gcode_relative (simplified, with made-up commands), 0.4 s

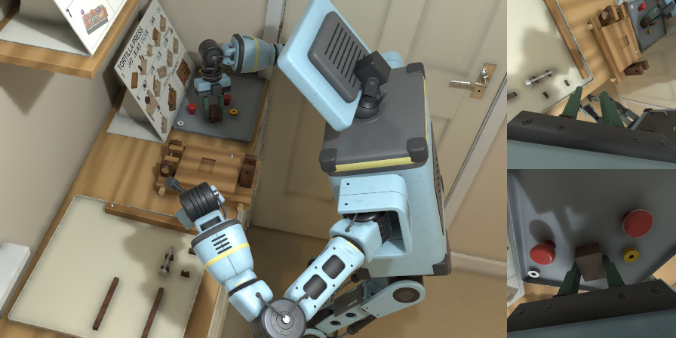R 535 -348 28, -14 20 -97, -84 -55 1, 39. L 448 230 192, 7 -57 -82, -65 -65 39, 34. Base. Camera 266 1234 1380, 5 -71 -71, -98 -17 10

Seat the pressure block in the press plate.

T1 G91 G1 X-5.8 Y42.9 Z51.8 A0.0 B-0.1 C-5.0 S28.9
